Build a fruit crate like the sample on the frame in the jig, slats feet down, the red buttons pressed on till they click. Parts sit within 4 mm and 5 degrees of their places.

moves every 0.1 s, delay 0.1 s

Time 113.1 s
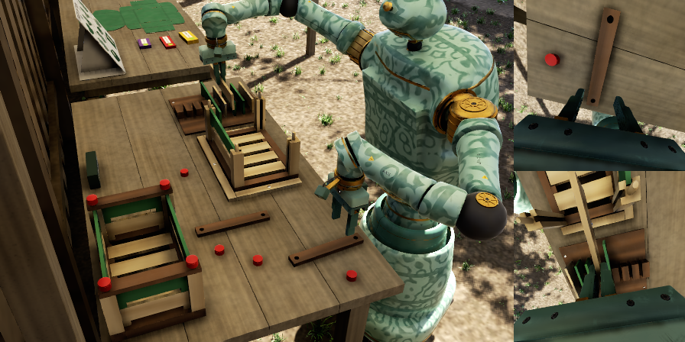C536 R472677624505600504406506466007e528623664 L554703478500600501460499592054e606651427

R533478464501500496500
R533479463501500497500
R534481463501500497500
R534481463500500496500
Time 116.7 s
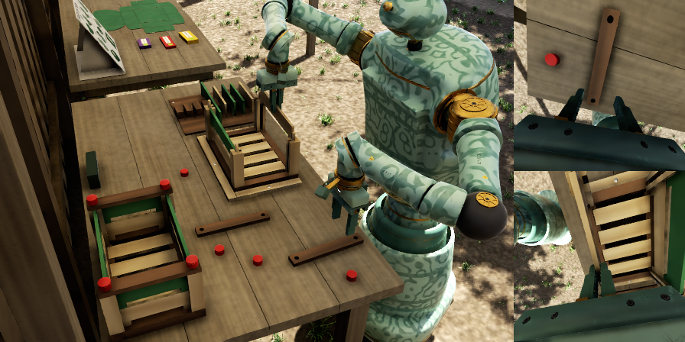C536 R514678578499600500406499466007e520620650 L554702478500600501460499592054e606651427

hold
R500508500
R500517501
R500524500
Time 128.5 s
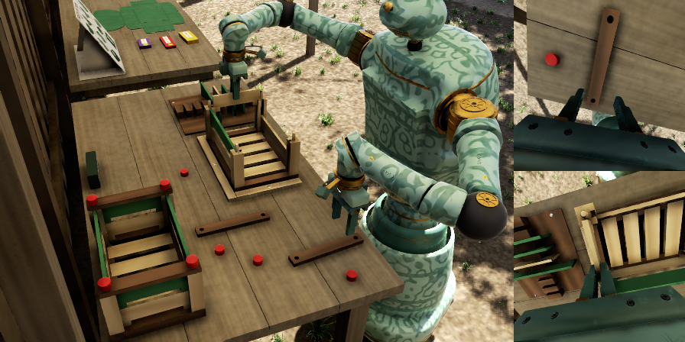C536 R483681602499600501534501406007e524630661 L554702478500600501460499592054e606651427

R500529500
R500530500
R501530500
R501528500
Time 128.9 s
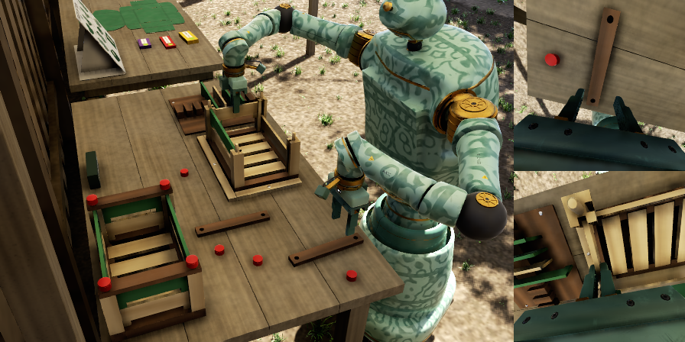C536 R483694602499600501534501406007e524635662 L554702478500600501460499592054e606651427

R501523501
R501517501
R501511501500500500517
R502505500
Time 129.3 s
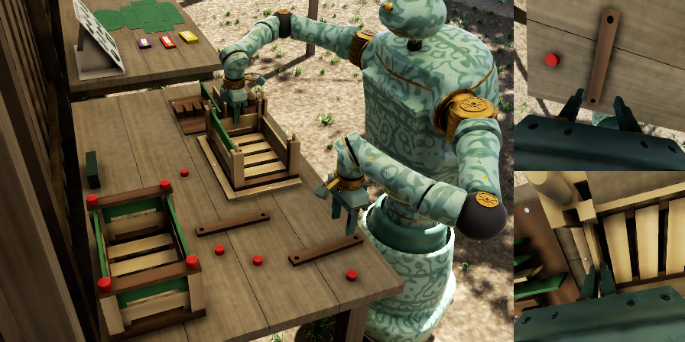C536 R483703602499600501534501406007e523640662 L554702478500600501460499592054e606651427

hold
hold
R500497501
R500488501
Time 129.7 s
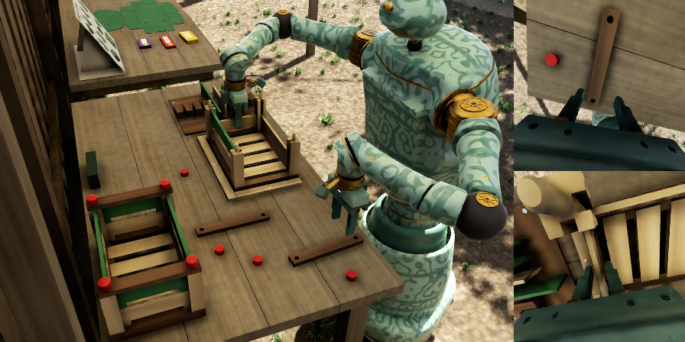C536 R483704602499600501534501406024e523640662 L554702478500600501460499592054e606651427

R500478501500501500500
R499471504500504500500
R498470509500509500500
R497476514500514500500
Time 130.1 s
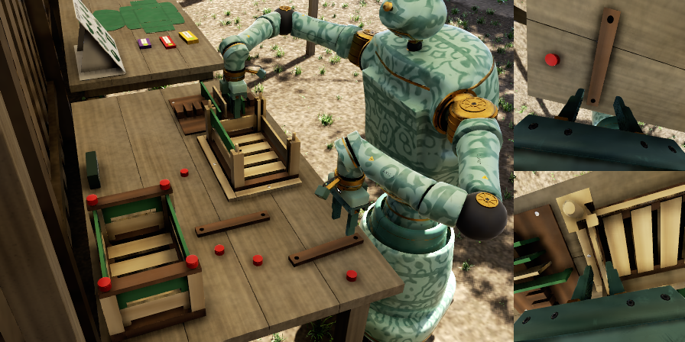C536 R483694604499600501530501405024e524637663 L554702478500600501460499592054e606651427

R496484517500518500500
R495489519500520500500
R494492520500520500500
R494493521500519500500
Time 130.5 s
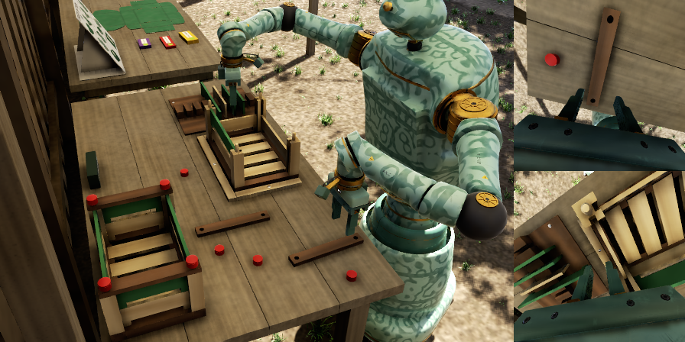C536 R481688610499600500507501400024e527635666 L554702478500600501460499592054e606651427

R495493521500519500500
R495494520500519500500
R494495520500520500500
R494496521501520500500
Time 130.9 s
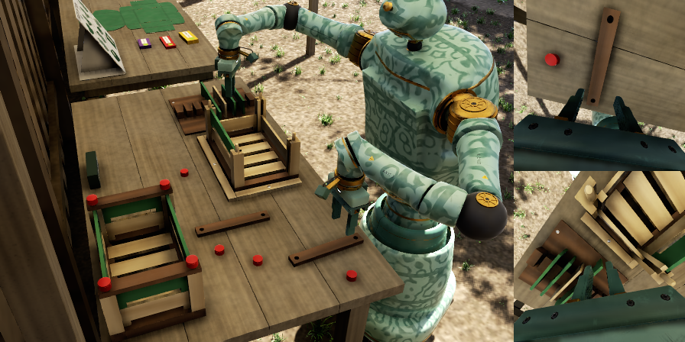C536 R478685619499600500478500402024e530636670 L554702478500600501460499592054e606651427

R495497521501519500500
R495498521500519500500e506498506
R494498521500519500500
R494498521500519500500
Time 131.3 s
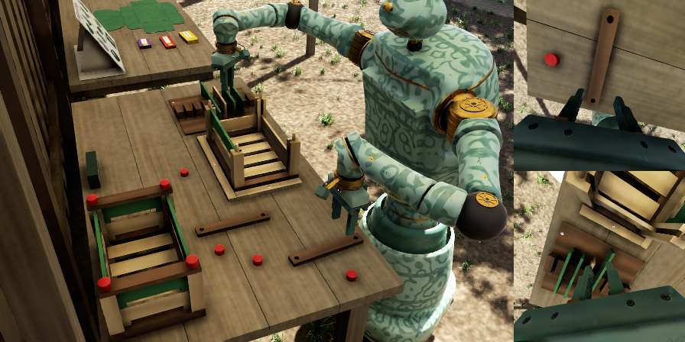C536 R475684629499600501447500415024e533636672 L554702478500600501460499592054e606651427

R495499521500519500500
R495499521500519500500
R495500521500520500500
R494502521501520500500
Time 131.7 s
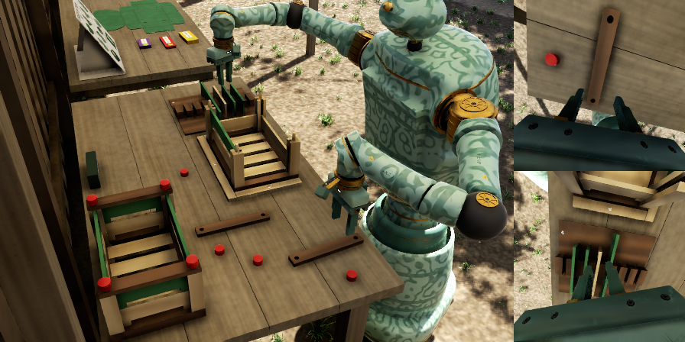C536 R473684639499600501425500434024e535636675 L554702478500600501460499592054e606651427

R494504521501519500500
R495508521500518500500
R496512520500517500500
R497517513500512500500
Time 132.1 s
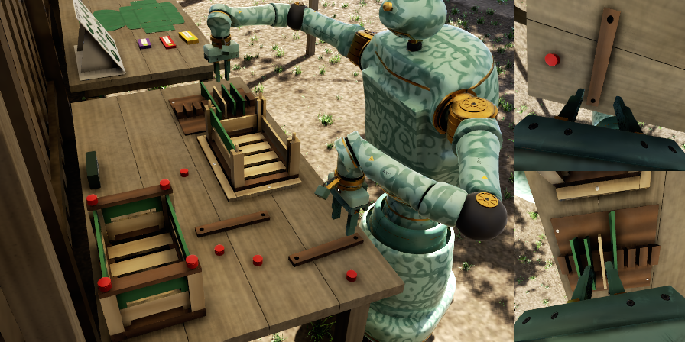C536 R471686647500600501410500455024e536638676 L554702478500600501460499592054e606651427

R498519506500506500500
R499515502
R500509501
hold
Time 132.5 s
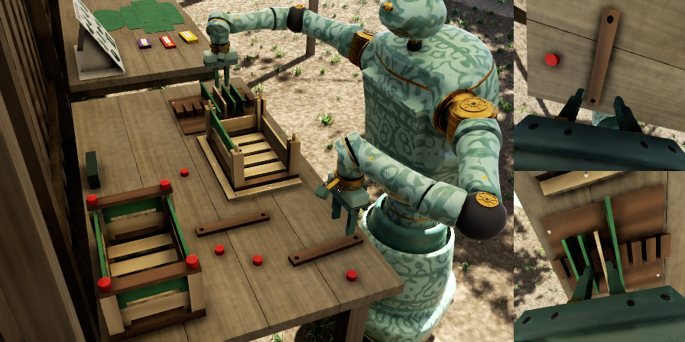C536 R470694650500600501406501466024e537640676 L554702478500600501460499592054e606651427

hold
hold
R497505505
R493512510
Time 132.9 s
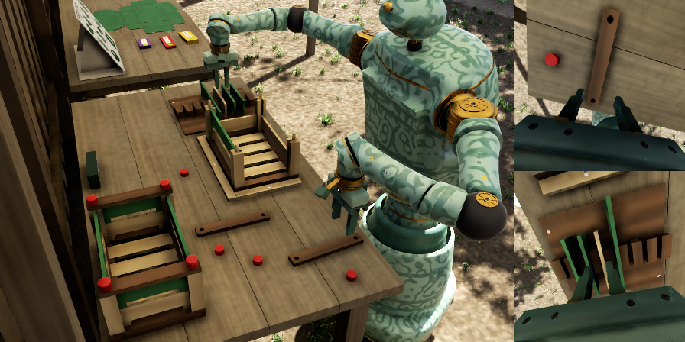C536 R469694651500600501406500466024e537640677 L554702478500600501460499592054e606651427

R492519510
R494523508
R498522504
R500518501
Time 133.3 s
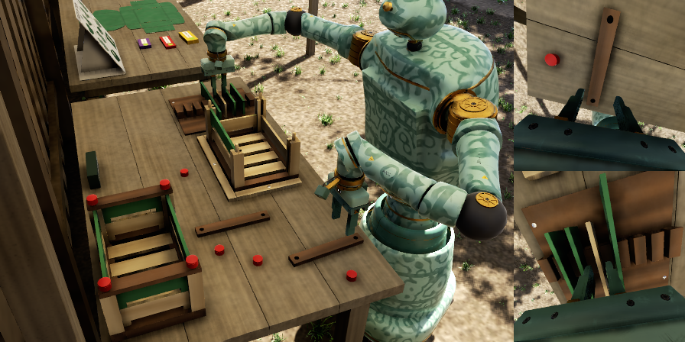C536 R467703655500600501406501466024e535643676 L554703478500600501460499592054e606651427

R500511500
R500506500
R501503500
hold
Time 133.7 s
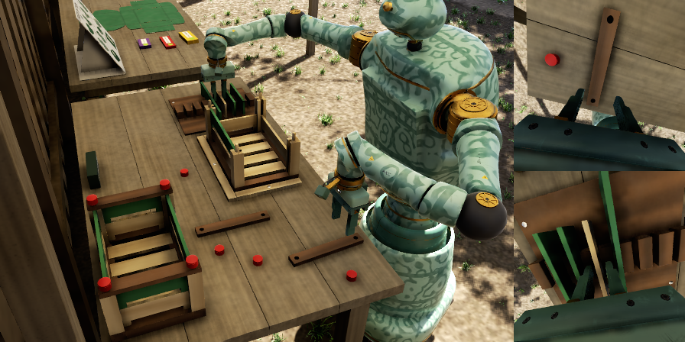C536 R467708655500600501406501466024e535644675 L554702478500600501460499592054e606651427

hold
R500499500500500500476
hold
hold
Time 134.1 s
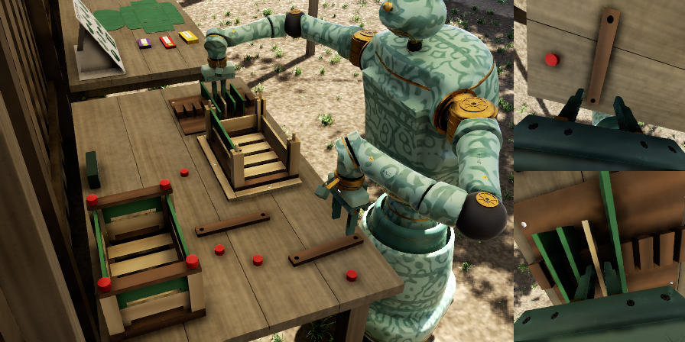C536 R467708655500600501406501466007e535644675 L554702478500600501460499592054e606651427

hold
R501498500
R501490500
R501479500
R501466499500499500500
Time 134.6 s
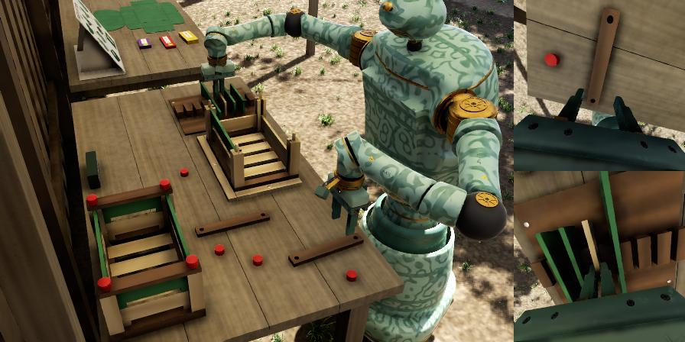C536 R467705655500600501406500466007e535644675 L554702478500600501460499592054e606651427

R502456497500497500500
R504452491500492501500
R506451484499487501500e500481499
R508455476499484501500
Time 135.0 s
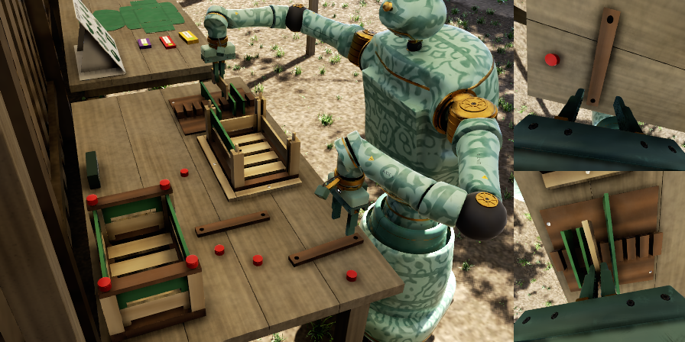C536 R468687652499600501409499458007e536639676 L554702478500600501460499592054e606651427

R510459469499483502500
R513466464499482502500
R514471460499481502500
R515476457498482501500
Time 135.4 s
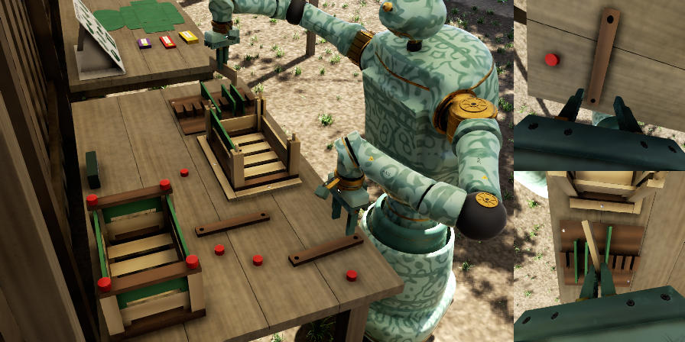C536 R471672640496600499421496439007e535632674 L554702478500600501460499592054e606651427

R516479455498482501500
R517482453498482501500
R517484452498482501500
R517487452497482501500
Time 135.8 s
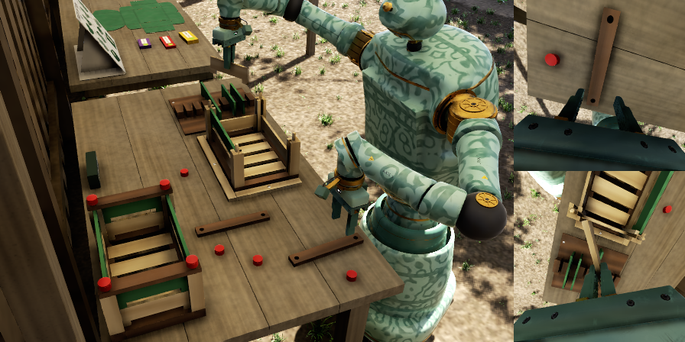C536 R478661618495600496443493418007e531628669 L554702478500600501460499592054e606651427

R517489451497481501500
R517491452497482500500
R517492451498482500500
R517494451498482501500
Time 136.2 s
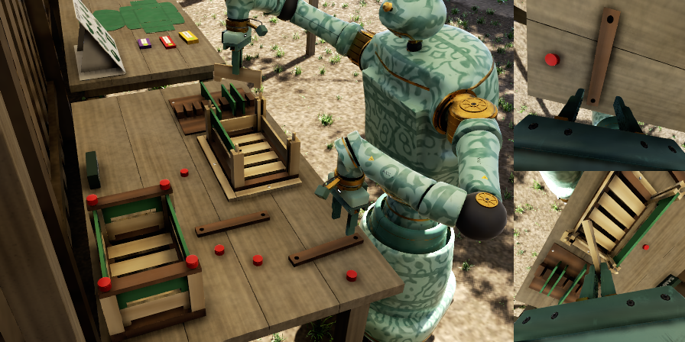C536 R485657597496600491468490406007e525625661 L554702478500600501460499592054e606651427

R518495451497482501500
R518497451497482500500
R518498451497482500500
R518499450497482500500
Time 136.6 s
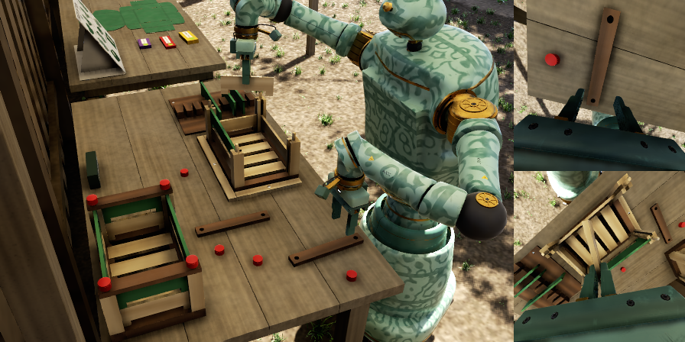C536 R493655575498599487495487401007e519622649 L554702478500600501460499592054e606651427

R518501450497482499500
R518505450497482499500
R518509451497483499500
R515514457497487500500
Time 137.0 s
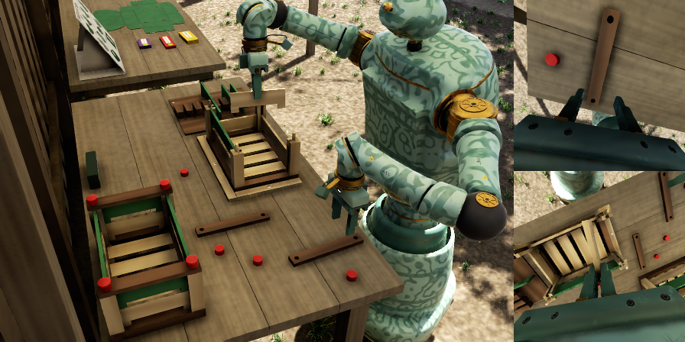C536 R500656556502599485518484403007e513621632 L554702478500600501460499592054e606651427

R513520464498491500500
R508521478499495500500
R503519491499498500500
R500514498
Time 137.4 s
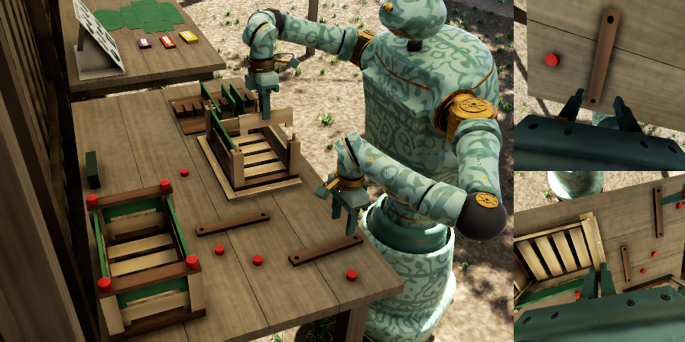C536 R505665540505598483533482407007e511625620 L554703478500600501460499592054e606651427

R500509501
hold
hold
hold
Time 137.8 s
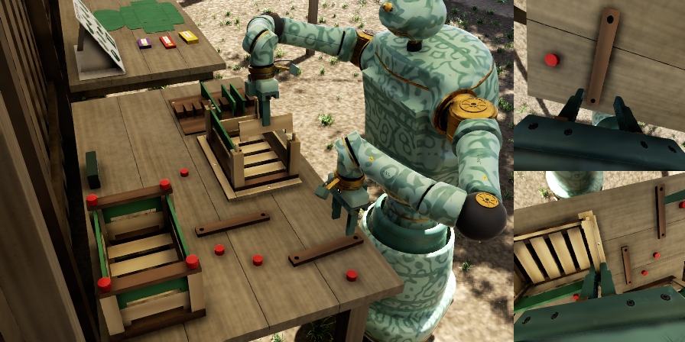C536 R505668540505598482533482407007e510628620 L554702478500600501460499592054e606651427

R499506500501500498500
R499512500501500496500
R500514500
R501511500
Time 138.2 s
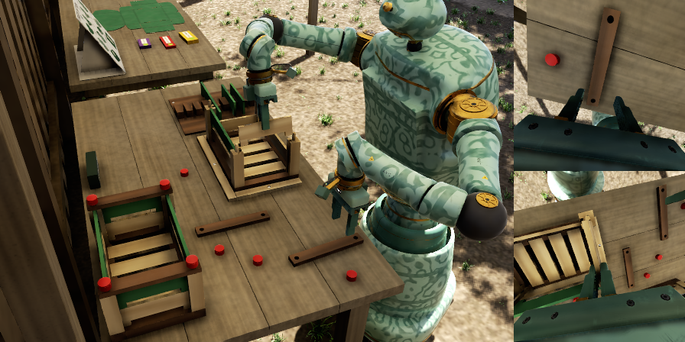C536 R505672540509598483533481407007e510630620 L554703478500600501460499592054e606651427

R501508500
R500505500
R498503500
R497502500500500501500
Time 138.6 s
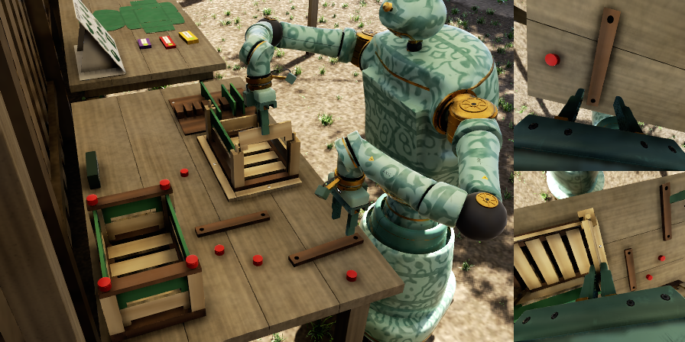C536 R505675540509598483533481407007e509632620 L554702478500600501460499592054e606651427

R499502500499500502500
R501502501499500503500
R501502503
R500501505500500501500
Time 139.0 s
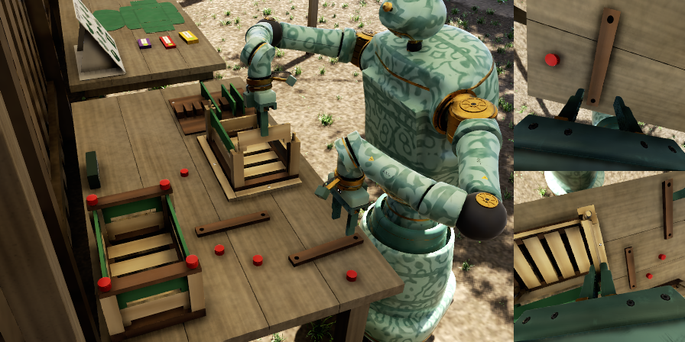C536 R504676540506598482533481408007e509633620 L554702478500600501460499592054e606651427

R501502503504500502500
R503503498509500504500
R503504495512501505500
R503504494512501505500
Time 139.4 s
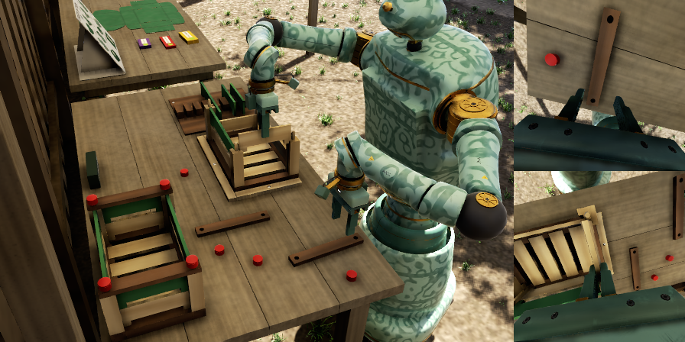C536 R505678540502600491534491406007e509631618 L554703478500600501460499592054e606651427

R502502496508500503500
hold
hold
R501500501
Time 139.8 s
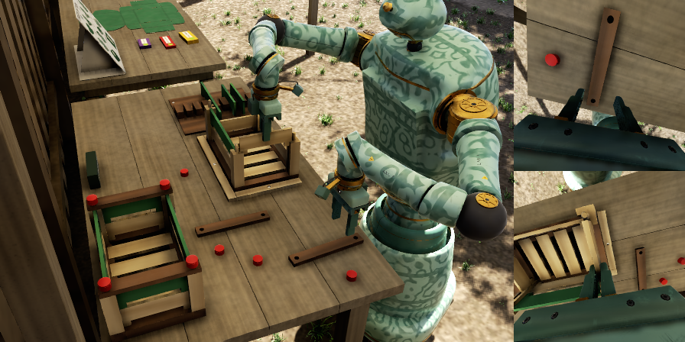C536 R505679539498600500534501406007e510627611 L554703478500600501460499592054e606651427

R501501500
R501508500
R501516500
R500524500
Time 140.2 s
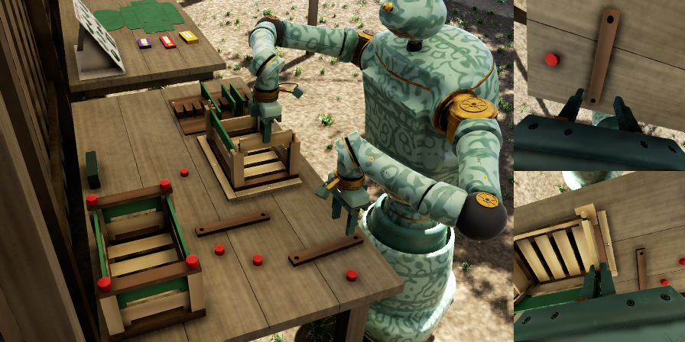C536 R505681539498600500534501406007e510628611 L554702478500600501460499592054e606651427

R500529501
R500531501
R501530500
R501527500
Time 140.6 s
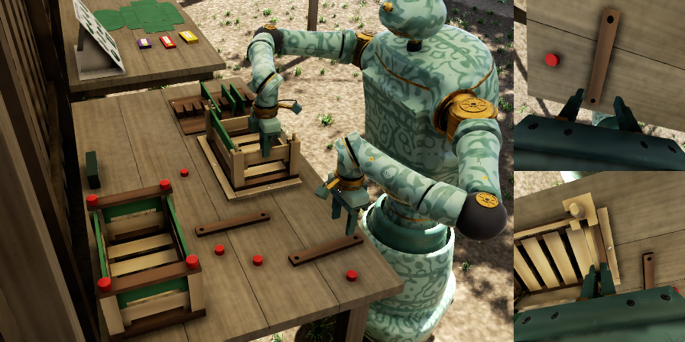C536 R505692539499600500534501406007e509635611 L554703478500600501460499592054e606651427

R501523500
R500517500
R500511500500500500517
hold
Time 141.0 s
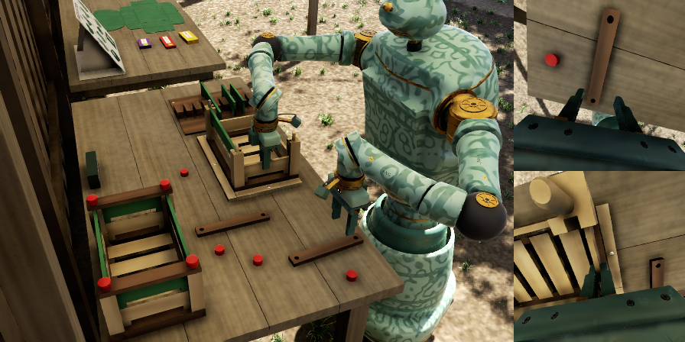C536 R505703539499600500534501406007e509641611 L554702478500600501460499592054e606651427

hold
R501499501
R501498501
R501489500
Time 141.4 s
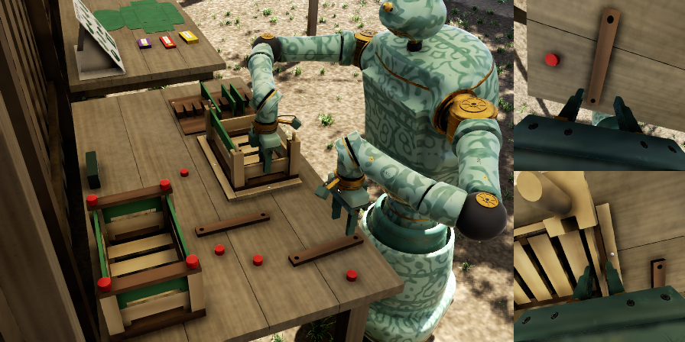C536 R506704539499600500534501406024e508642611 L554702478500600501460499592054e606651427

R500479501
R499472507500498500500
R496470516500496500500
R493476527500490500500
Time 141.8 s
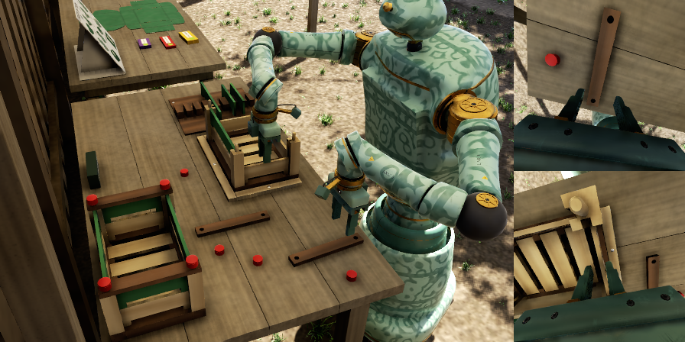C536 R505695541498600500536501407024e509638612 L554703478500600501460499592054e606651427

R491484536500485500500
R490489539500482499500
R489492539500481499500
R489494538500481500500
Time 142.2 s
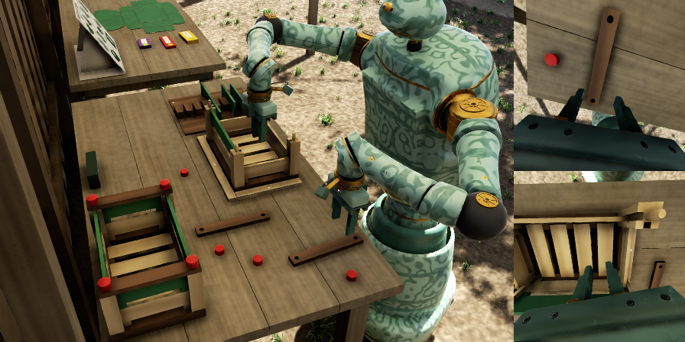C536 R501688556499600499556500417024e510632626 L554702478500600501460499592054e606651427

R489495538501481500500
R489496538501481500500
R489497538500481500500
R488497538500480500500
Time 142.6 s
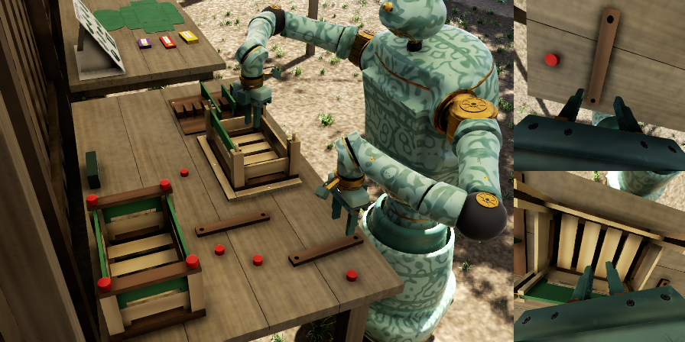C536 R496686573500600500577500436024e514630641 L554703478500600501460499592054e606651427

R487498538501480500500
R486498537501481500500
R486499537500481500500
R485499537500481501500
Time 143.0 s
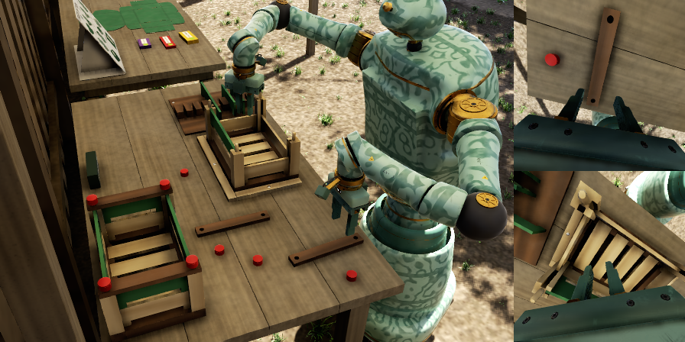C536 R490685589500600500592500462024e519629654 L554703478500600501460499592054e606651427

R485500537501481501500
R484501537501481500500
R483501537501481500500
R481501536500480500500
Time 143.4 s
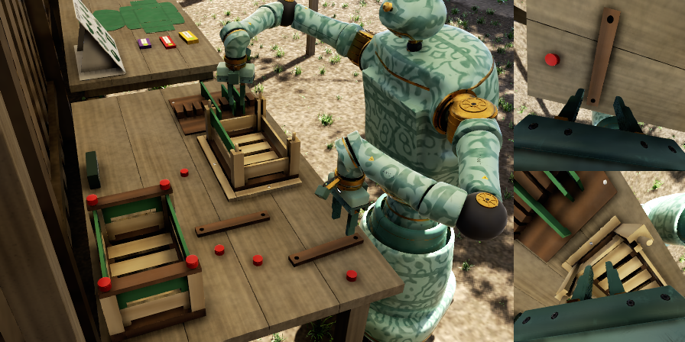C536 R483686605500600500599500489024e525630663 L554702478500600501460499592054e606651427

R481503535500480500500
R480504534501481501500
R478505534501481501500
R476509533500484501500
